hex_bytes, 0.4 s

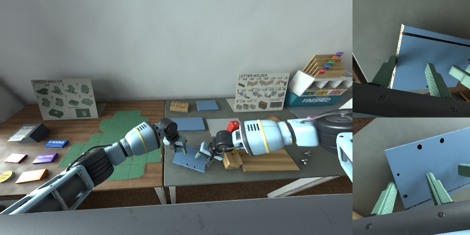R 143 617 302, -29 95 9, -91 -30 30, 54. L 21 614 345, 29 95 -9, 91 -31 -29, 54. Base. Head -3 45. Camera 1425, 0 70 71, 100 0 0

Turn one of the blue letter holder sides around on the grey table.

7758287F58108EC5A687C77E8037E780A8E05A5877800800800800800
